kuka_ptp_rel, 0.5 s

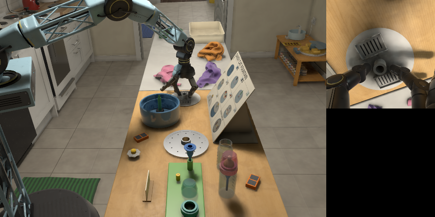R joints 2 70 23 66 -29 50 -103, 889 138 34, -1 0 -100, -63 78 0, 40, tips 0 -33 176, 30 123 158, 0 30 178, -30 121 160. Torso joints 587. Base. Camera 317 -1201 804, 27 82 -51, 94 -34 -5

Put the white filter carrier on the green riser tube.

GRIP(25.3)
SET_thumb({thumb_x 0.0, thumb_y 2.6, thumb_z -0.1})
SET_index({index_x 0.0, index_y -1.0, index_z 0.5})
SET_middle({middle_x 0.0, middle_y -2.9, middle_z -0.1})
